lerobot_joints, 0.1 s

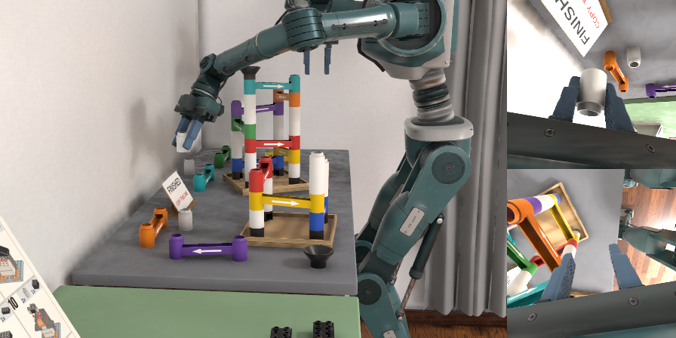R joints 101 17 -85 123 -78 91 4, 280 -5 331, 0 0 -100, -98 -22 0, 45. L joints 87 40 -107 80 -123 75 -78, 598 338 179, 33 43 -84, -79 62 0, 31. Torso joints 417. Base. Camera 221 1978 486, 12 -97 -22, -99 -12 -1
{"right_j1.pos": 100.6, "right_j2.pos": 16.6, "right_j3.pos": -85.4, "right_j4.pos": 122.9, "right_j5.pos": -77.5, "right_j6.pos": 90.7, "right_j7.pos": 4.1, "right_grip.pos": 41, "left_j1.pos": 86.7, "left_j2.pos": 40.3, "left_j3.pos": -106.9, "left_j4.pos": 79.8, "left_j5.pos": -123.2, "left_j6.pos": 74.9, "left_j7.pos": -78.0, "left_grip.pos": 28, "t1.pos": 417.5, "forward.pos": 0.0, "left.pos": 0.0, "turn_left.pos": 0.0}

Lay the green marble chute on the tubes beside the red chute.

{"right_j1.pos": 98.6, "right_j2.pos": 27.1, "right_j3.pos": -86.7, "right_j4.pos": 126.3, "right_j5.pos": -79.5, "right_j6.pos": 91.6, "right_j7.pos": -1.8, "right_grip.pos": 41, "left_j1.pos": 87.8, "left_j2.pos": 46.6, "left_j3.pos": -106.5, "left_j4.pos": 85.1, "left_j5.pos": -122.0, "left_j6.pos": 82.3, "left_j7.pos": -68.3, "left_grip.pos": 0, "t1.pos": 417.5, "forward.pos": 0.0, "left.pos": 0.2, "turn_left.pos": 0.0}
